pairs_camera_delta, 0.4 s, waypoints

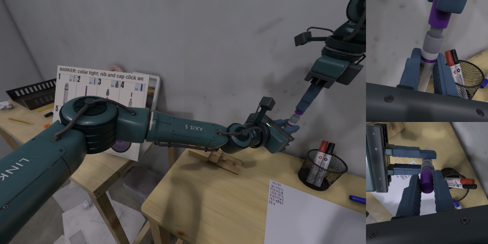R 312 -46 398, -6 74 67, 75 -41 52, 18. L 311 11 450, 91 -14 38, 38 64 -67, 18. Base. Camera 440, 0 -83 -55

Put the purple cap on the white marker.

R: position x=+0 y=+12 z=+11 rotation rx=+0.1 ry=+0.0 rz=+0.1 grip=-6 | L: position x=+0 y=+0 z=-1 grip=-18 | base forward=+0 left=+0 turn_left=+0.0
